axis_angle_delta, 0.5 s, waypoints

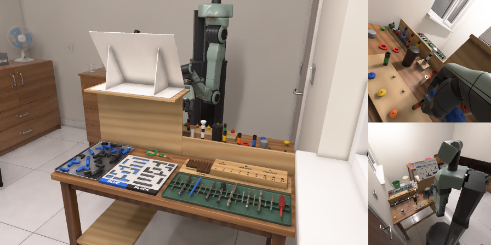R 401 -212 115, 2 0 -100, 99 -12 2, 20, tips 19 29 149, 20 83 150, 8 53 89, -13 48 80. Base. Camera 1927 -451 642, -93 13 -35, 13 99 2

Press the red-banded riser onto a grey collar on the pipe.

position: -0.9 -0.4 -1.0; rotation: -0.28 0.96 0.03 1.0; thumb: 0.0 0.0 0.0; index: 0.0 0.0 0.0; middle: 0.0 0.0 0.0; ring: 0.0 0.0 0.0
base: 0.0 0.0 0.0
